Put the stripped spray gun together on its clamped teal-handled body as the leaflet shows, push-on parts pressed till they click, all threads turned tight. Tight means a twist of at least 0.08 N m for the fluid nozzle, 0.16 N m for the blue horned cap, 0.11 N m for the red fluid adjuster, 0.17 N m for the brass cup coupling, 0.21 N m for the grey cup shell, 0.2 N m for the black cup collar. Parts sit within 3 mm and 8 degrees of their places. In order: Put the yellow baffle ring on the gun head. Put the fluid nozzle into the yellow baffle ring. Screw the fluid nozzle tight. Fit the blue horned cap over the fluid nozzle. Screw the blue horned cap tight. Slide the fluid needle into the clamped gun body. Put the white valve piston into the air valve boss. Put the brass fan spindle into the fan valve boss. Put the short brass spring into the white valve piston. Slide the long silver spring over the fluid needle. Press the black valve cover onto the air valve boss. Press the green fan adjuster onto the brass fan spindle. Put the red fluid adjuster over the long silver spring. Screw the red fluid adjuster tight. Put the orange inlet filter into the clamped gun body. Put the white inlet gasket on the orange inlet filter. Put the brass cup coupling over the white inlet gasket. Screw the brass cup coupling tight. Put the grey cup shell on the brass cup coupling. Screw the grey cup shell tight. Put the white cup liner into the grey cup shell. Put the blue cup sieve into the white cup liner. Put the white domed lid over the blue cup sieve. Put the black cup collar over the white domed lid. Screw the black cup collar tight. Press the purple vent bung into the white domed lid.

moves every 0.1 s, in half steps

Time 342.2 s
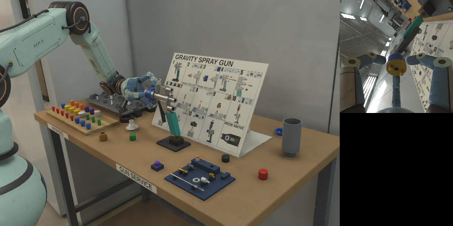C520 R478580515570500428572503570048t500468633i527516633m472516633e418512509

R500500500577500416500
R500500500578500414500
R500500500578500417500
R500500500578498417500
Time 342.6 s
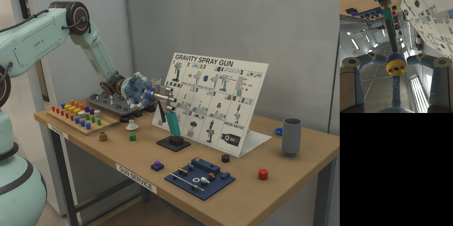C520 R478580515569500428547425546048t500468633i527516633m472516633e419512509

R500500500576498417500t500505500i496497500m505498500
R500500500577500416500
R500500500573500420500i496497500m505498500
R500500500545500452500t500504500i497498500m504498500
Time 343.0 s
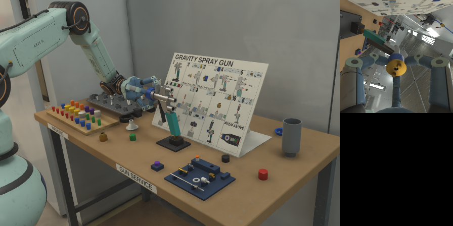C520 R478580515569499428491401492040t500472633i524514633m476514633e419512509

R500500500517500483500t500505498i496497497m504497497
Rt500508496i491495494m508494494
Rt500510494i487493492m512492492
R499500501493500505500i488494493
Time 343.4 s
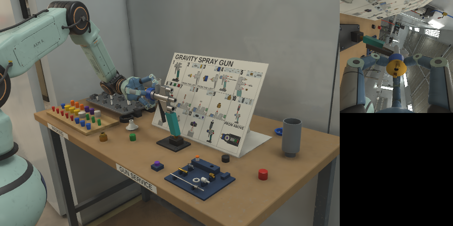C520 R478580515569500428484402485036t500474632i522513632m478514631e419512509

R499500501468500533500t500509496i489494494m510493494
R499500501442500563500
R497500500430500577500m511494494
R497500500428500578500
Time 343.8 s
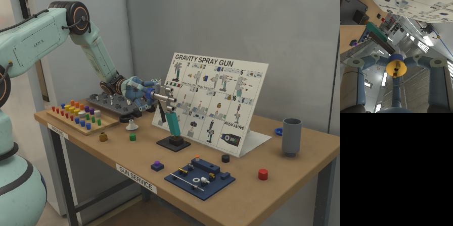C520 R478581515570500428522405522035t500475632i522513632m478513631e419512509

R497500500425500578500
R497498500427500577500
R499498501427500580500
R499498501427502580500
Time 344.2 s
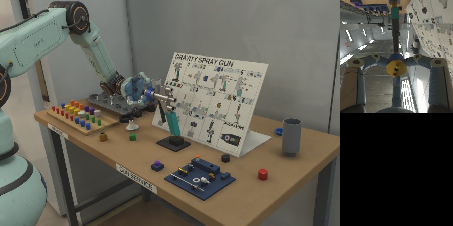C520 R478581515570500428565457563035t500475632i522513632m478513631e419512509

R497498500425500578500
R499498501425500578500
R499498501428500578500
R499498501427500580500
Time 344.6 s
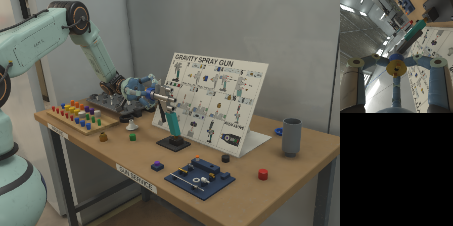C520 R478580515570500428567536565035t500475632i522513632m478514631e419512509

R499498501425500578500t500508496m510494495
R497498503427500577500
R497498503426502581500
R499498501427502580500i490494495
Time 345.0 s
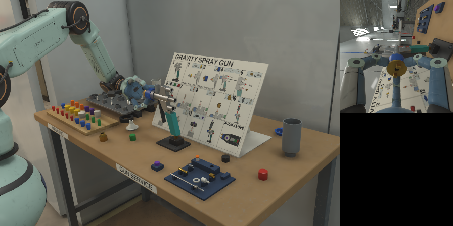C520 R477580515569500428527593526035t500475632i522514632m478514632e418512509

R499500501427500580500t500507496i491494495m509494495
R499500501427500580500
R500500500425500578500
R500500500427500577500
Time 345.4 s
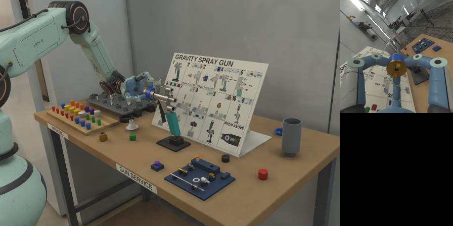C520 R477580515569500428470591470035t500475632i522513632m478514632e418512509

R500500500427500580500
R500500500427500580500
R500500500428500578500
R500500500425500578500
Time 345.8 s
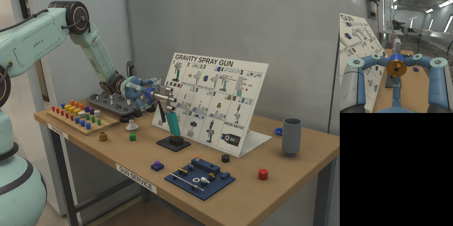C520 R477580515570500428432532434035t500475632i522513632m478514632e418512509

R500500500425500578500
R499500501434500572500
R499500501459500546500
R497500503485500516500
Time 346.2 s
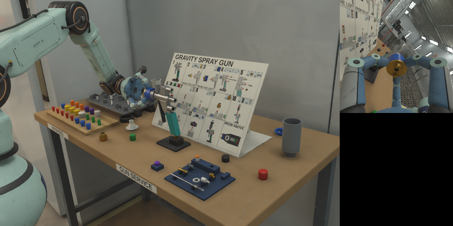C520 R477580515570500428433465435035t500475632i522513632m478514632e418512509

R496500504
R496500504
hold
hold
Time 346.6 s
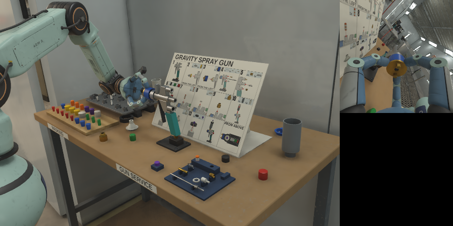C520 R477580516570500428433464435035t500475632i522513632m478514632e418512509

R500500500
hold
R497500503
R489500512
R480500520
R477500520507500501500
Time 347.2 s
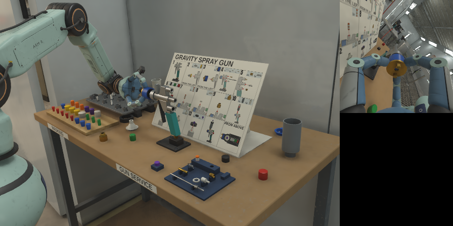C520 R474580518570500428433464435035t500475632i522513632m478514632e416513510

R475502513519502503500
R476504500542504507500
R475508489563506510500
R471512482574510512500
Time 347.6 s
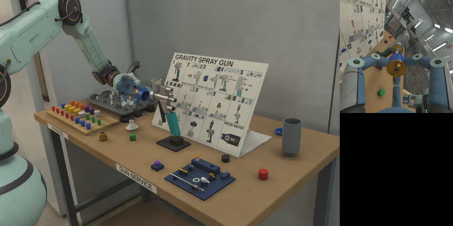C520 R469582519567524430433481428035t500475632i522513632m478514632e413502507

R469516475575516515500
R467522468575522518500
R468530461573526520500
R469540451571530523500
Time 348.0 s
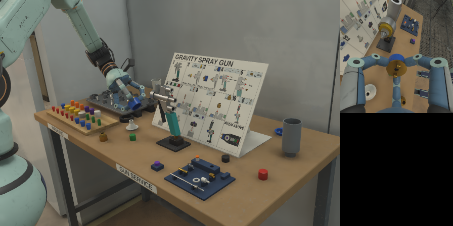C520 R461589512552567447423511437035t500475632i522513632m478514632e413480492

R467550441570536527500
R470562434564538530500
R472570429562540533500
R475570432555538535500
